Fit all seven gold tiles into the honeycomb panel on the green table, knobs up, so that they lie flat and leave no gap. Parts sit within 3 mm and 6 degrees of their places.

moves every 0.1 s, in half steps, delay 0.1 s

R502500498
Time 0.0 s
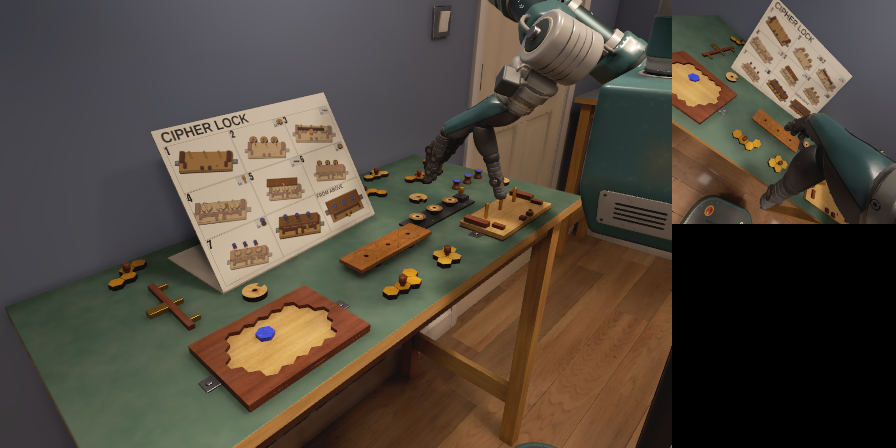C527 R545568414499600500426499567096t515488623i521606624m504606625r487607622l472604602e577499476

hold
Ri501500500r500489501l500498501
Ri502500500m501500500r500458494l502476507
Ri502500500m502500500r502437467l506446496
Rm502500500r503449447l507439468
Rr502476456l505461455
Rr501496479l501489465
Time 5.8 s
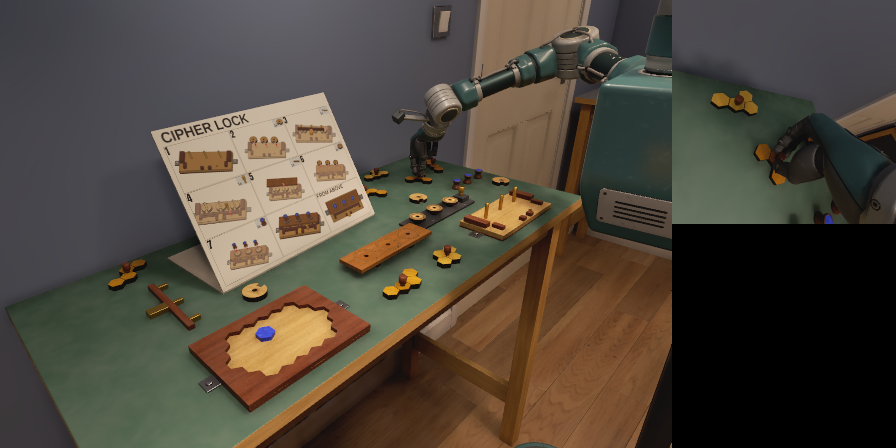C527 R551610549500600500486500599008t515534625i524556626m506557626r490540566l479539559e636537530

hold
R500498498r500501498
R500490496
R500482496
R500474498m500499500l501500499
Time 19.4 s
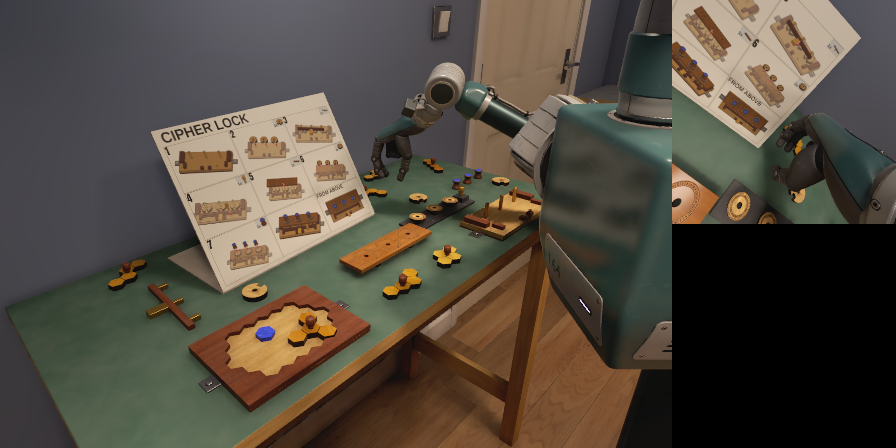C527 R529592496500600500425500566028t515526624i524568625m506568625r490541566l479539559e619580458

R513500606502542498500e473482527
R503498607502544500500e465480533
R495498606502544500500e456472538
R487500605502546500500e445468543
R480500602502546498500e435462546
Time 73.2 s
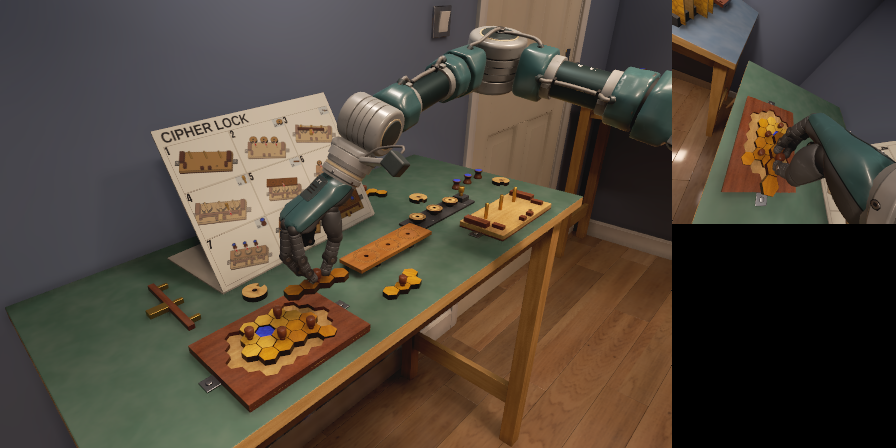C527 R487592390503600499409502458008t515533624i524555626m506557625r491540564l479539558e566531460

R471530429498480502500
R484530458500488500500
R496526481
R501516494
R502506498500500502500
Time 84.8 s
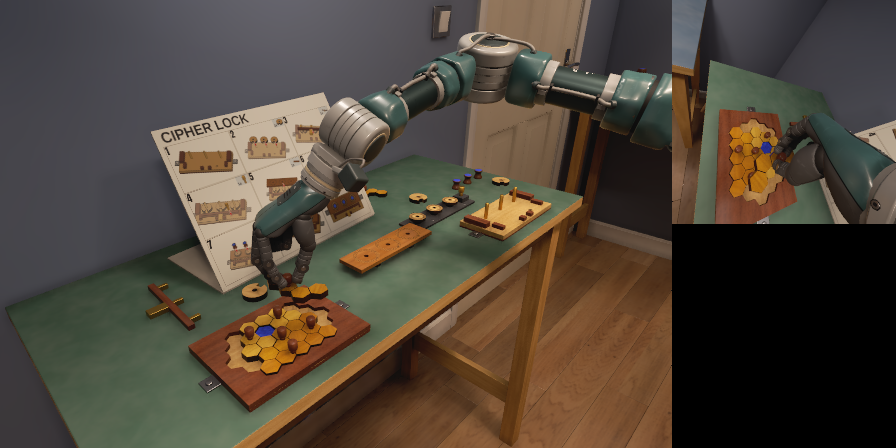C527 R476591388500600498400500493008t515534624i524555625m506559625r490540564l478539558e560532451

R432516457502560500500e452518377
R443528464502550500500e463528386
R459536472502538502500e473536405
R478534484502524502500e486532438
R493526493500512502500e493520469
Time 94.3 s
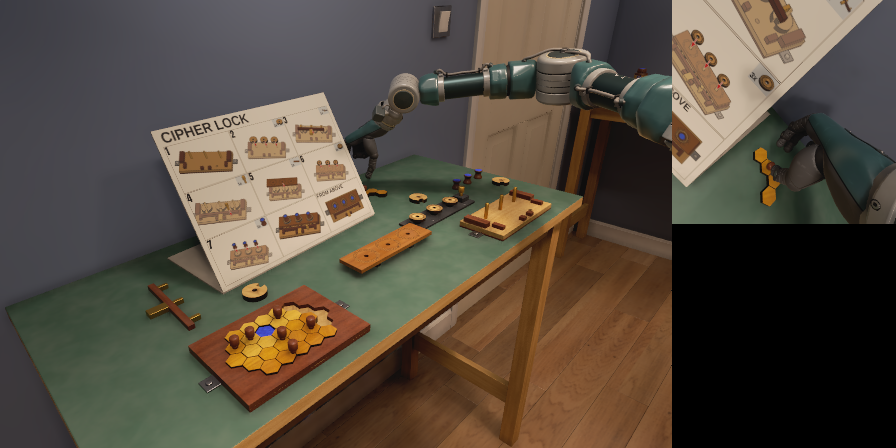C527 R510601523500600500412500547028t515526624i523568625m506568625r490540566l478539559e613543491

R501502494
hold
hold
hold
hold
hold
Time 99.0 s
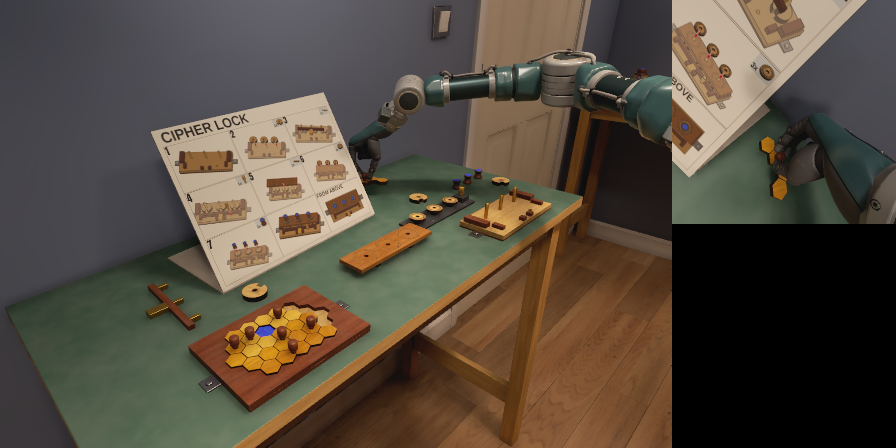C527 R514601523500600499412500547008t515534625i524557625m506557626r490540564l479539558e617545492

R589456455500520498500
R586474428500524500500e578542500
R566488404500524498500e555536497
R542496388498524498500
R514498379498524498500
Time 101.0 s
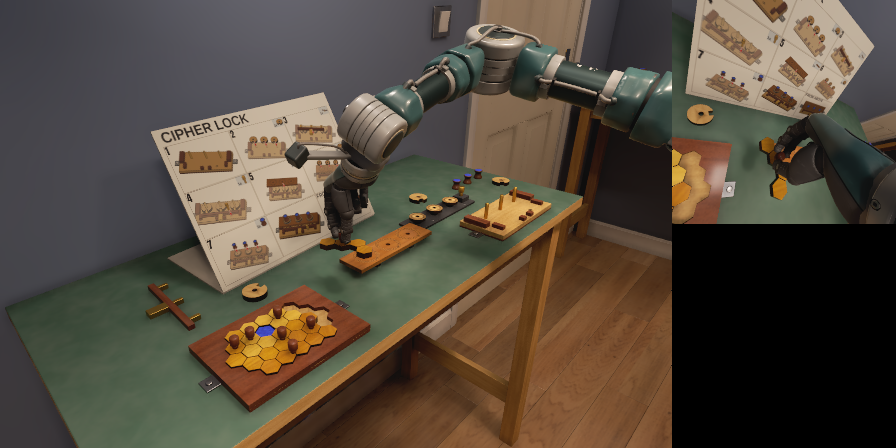C527 R497592420502600498470503595008t515534625i524557625m506557626r490540564l479539558e563530455

R448524416500514502500
R460530436500510502500
R478530464500506502500
R491524485500504502500
R498514496
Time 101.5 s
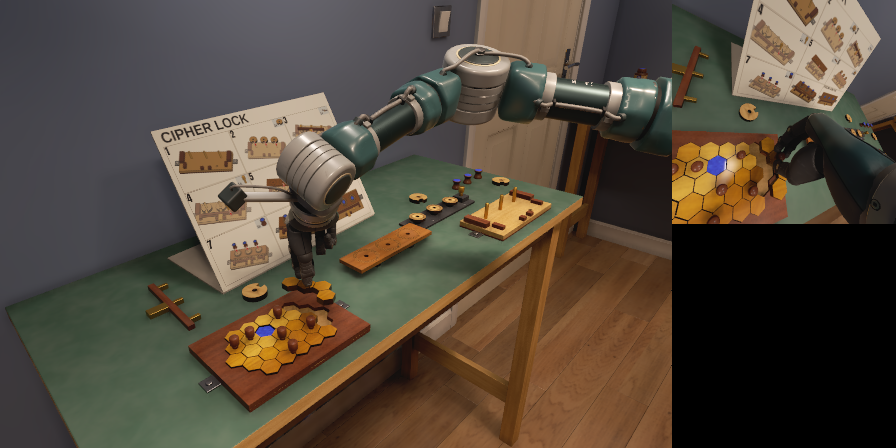C527 R484598400502600497482503598008t515534625i524557625m506557626r490540564l479539558e551535431

hold
R502500498
hold
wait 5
R502500500
hold
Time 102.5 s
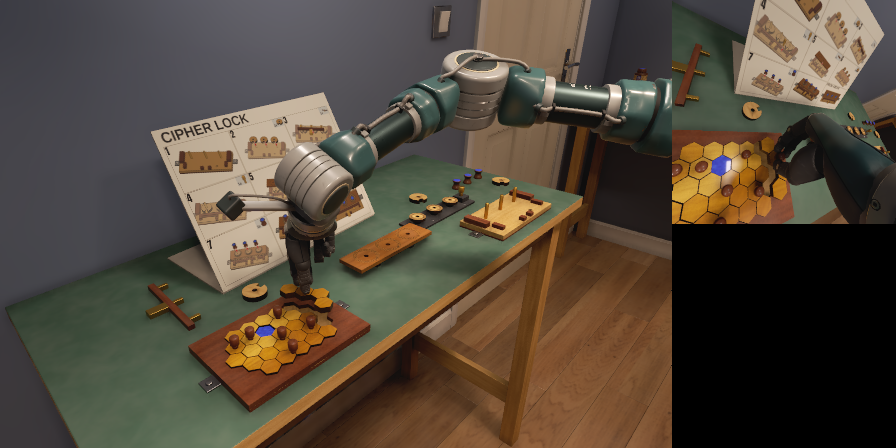C527 R483601400501600497482503598008t515534625i524557625m506557626r490540564l479539558e550537430

hold
hold
R502506498
R500516500502500498500
R500522500
R502524498
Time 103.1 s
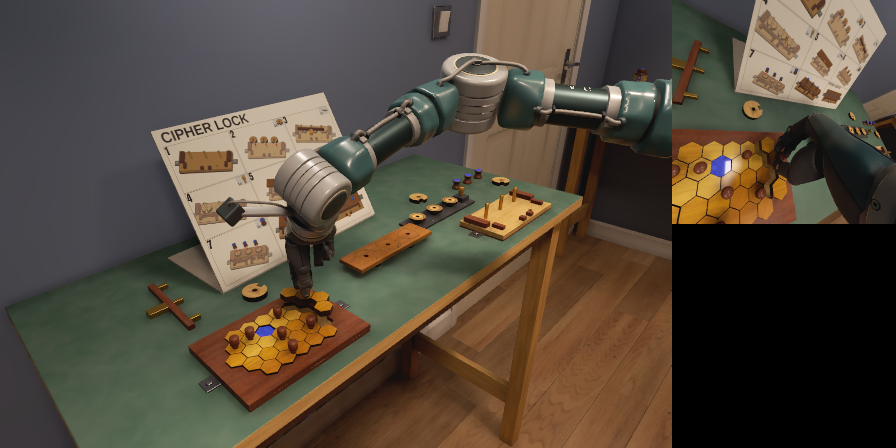C527 R483603400502600498483502598008t515534625i524557625m506557626r490540564l479539558e550538430

R502516498
hold
hold
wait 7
R504500496
R504504496
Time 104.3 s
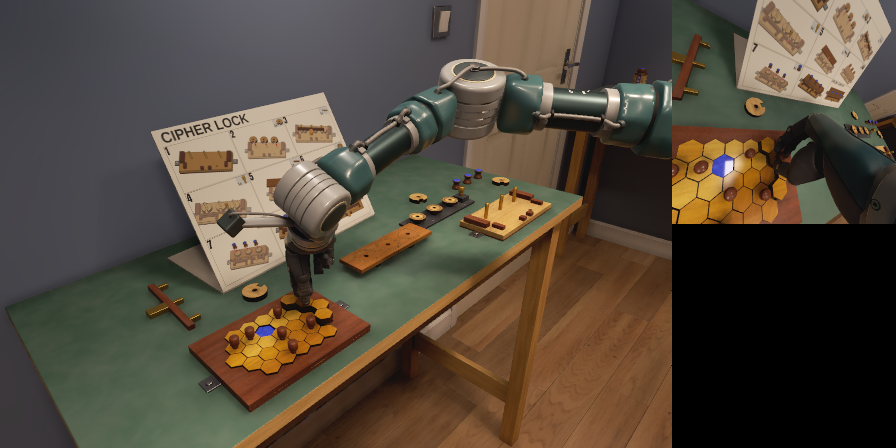C527 R483606400502600498483502598008t515534625i524557625m506557626r490540564l479539558e550540429

R502504498
R500502498
hold
R502500496
R502502496
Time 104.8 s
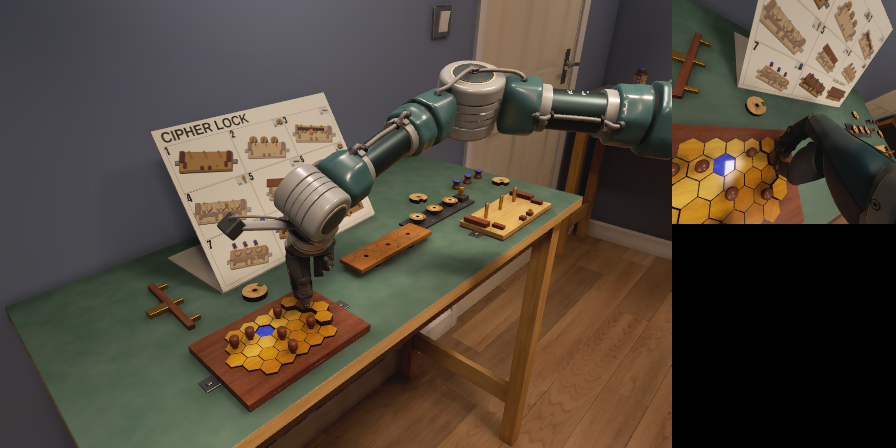C527 R483607400502600498483502598008t515534625i524557625m506557626r490540564l479539558e549541429

R502504498
R502506498
R502506498
R502506498
hold
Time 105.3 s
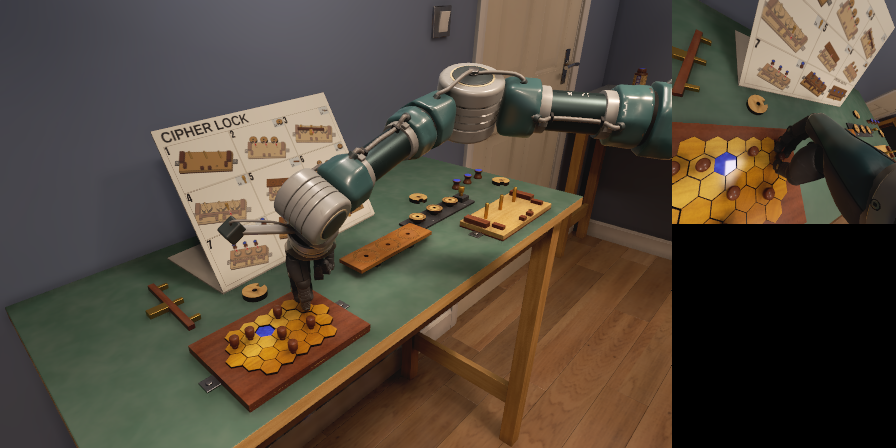C527 R483609400502600498483502598008t515534625i524557625m506557626r490540564l479539558e549542429

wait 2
Rt501501500
Rt499500500i500499500m500499500
Rt500499500i500501500m500501500
Rt500498500i500502500m500502500
R502500498t500498500i500503500m500503500
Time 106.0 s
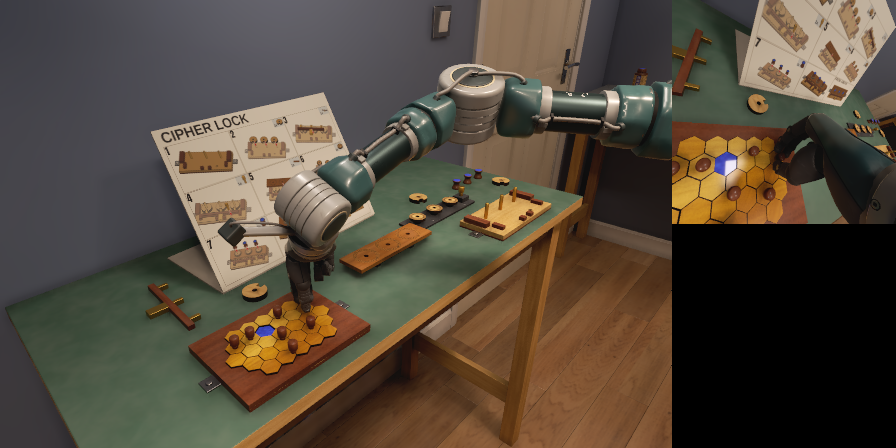C527 R483609400502600498483502598010t515533625i524558625m506558626r490540564l479539558e549542429

Rt500497500i500504500m500504500
Rt500492500i500509500m500509500r500500501
Rt500494500m500508500l500500501
hold
Rr500500501
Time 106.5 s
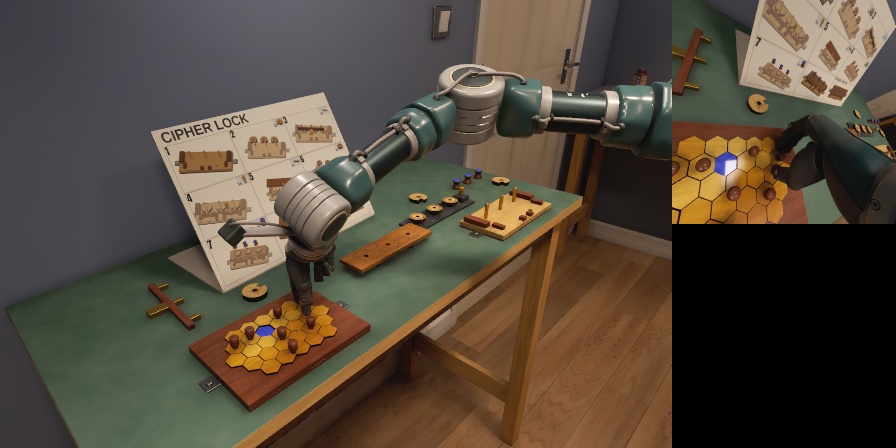C527 R483609400502600498483502598026t515526625i524567625m506567626r490540565l479539559e549542429

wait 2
R502494498
R502486498
R502476498e500484496
R502466498
R502460498
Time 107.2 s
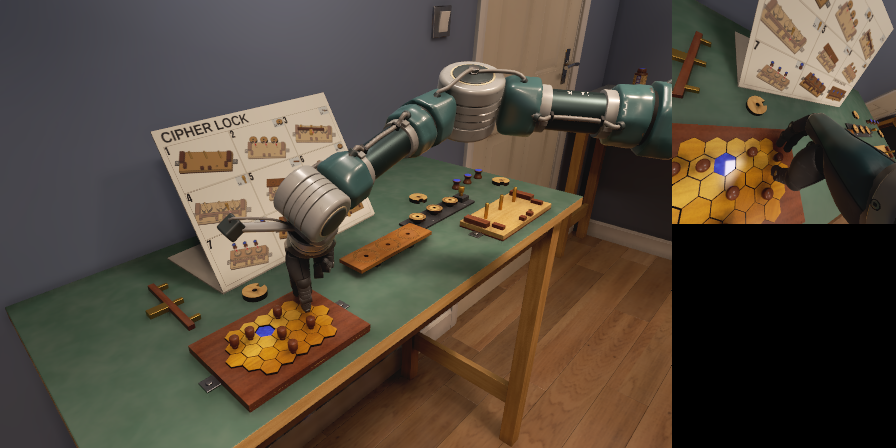C527 R483607400502600498483502598028t515525625i524568625m506568626r490540566l479539559e549540429

R502460498
R502470498
R502486498
R502496498
R502498498
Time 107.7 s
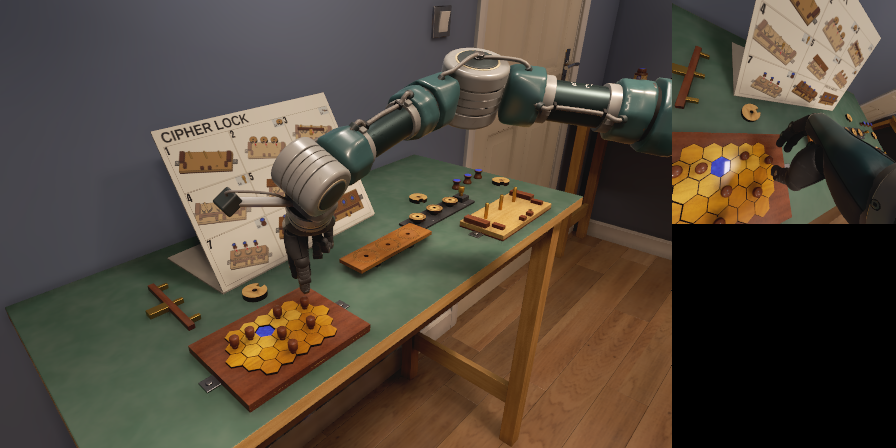C527 R483599400502600498483502598028t515525625i524568625m506568626r490540566l479539559e550536429

hold
R502488498t500496500i500504500m500505500
R502470498502500502500t500490500i500510500m500510500
R507444495t500485500i500515500m500515500
R511414489t500484500i499516500m500515500e509454495
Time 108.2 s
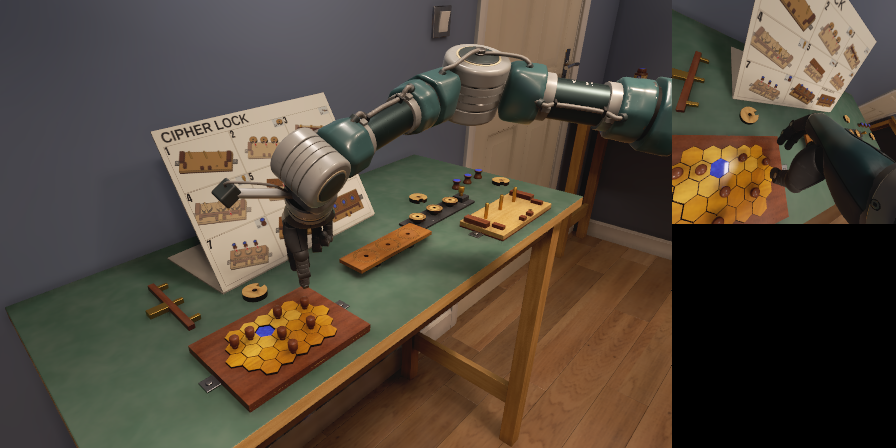C527 R483594400501600499482502598041t515519625i524575625m507575626r490540566l479539559e550535429

R522414478502500502500e511446491
R536440463i500505500e512446485
R540472460e510454481
R531490469e508466483
R520498482e503486490
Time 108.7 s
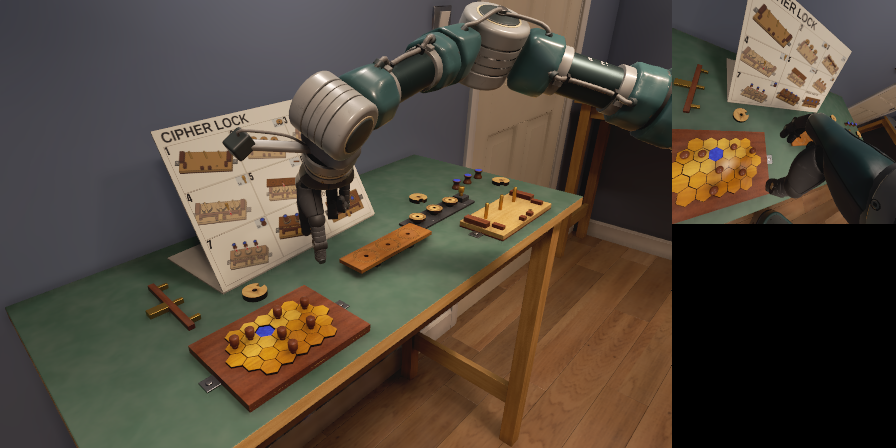C527 R490579392500600500482500598067t514506625i524588625m507587626r490540566l479539559e553521427

R511498491e498500496
hold
R502500496
hold
hold
hold
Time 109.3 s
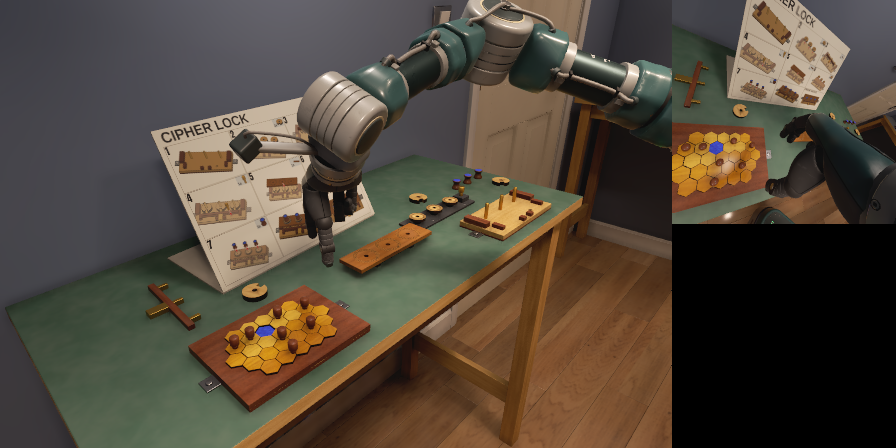C527 R492579391500600500482501598067t514506625i524588625m507588626r490540566l479539559e554519426

hold
R502500498502500502500
hold
R502498498500500500500
hold
hold
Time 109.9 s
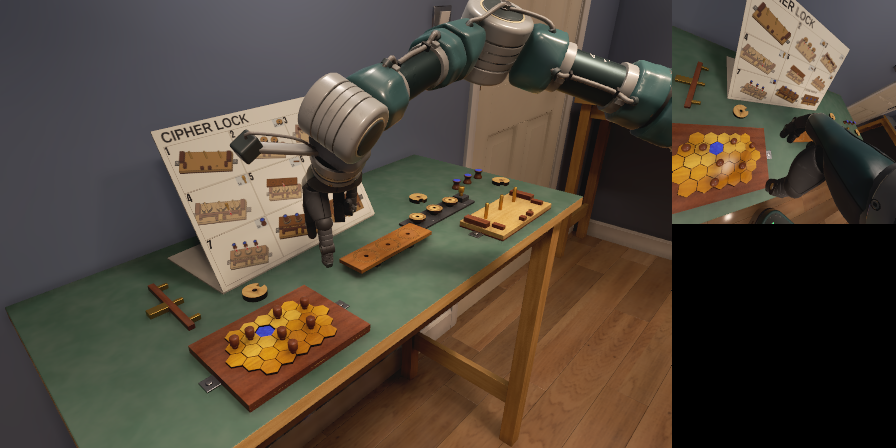C527 R492579391500600500482500598067t514506625i524588625m507588626r490540566l479539559e554519426

hold
hold
hold
hold
hold
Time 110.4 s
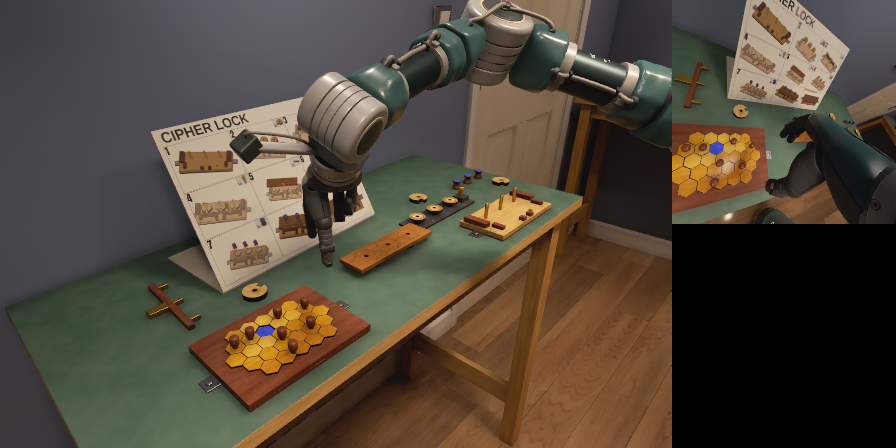C527 R492579391500600500482500598067t514506625i524588625m507588626r490540566l479539559e554519426

hold
hold
hold
hold
hold
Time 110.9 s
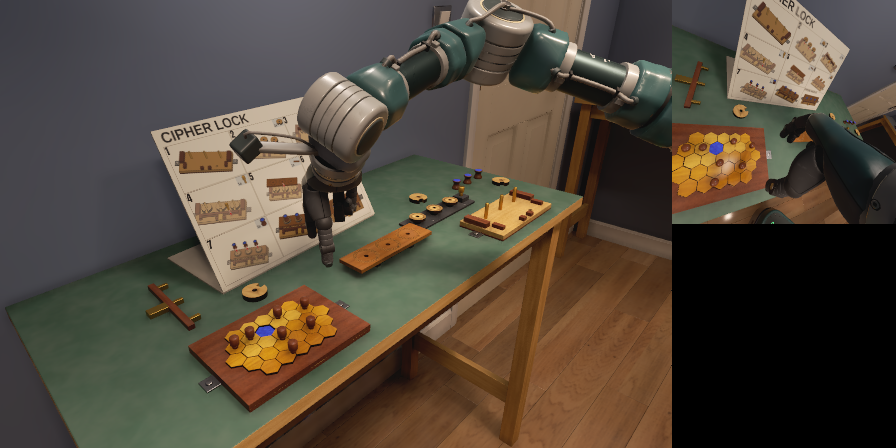C527 R492579391500600500482500598067t514506625i524588625m507588626r490540566l479539559e554519426

done
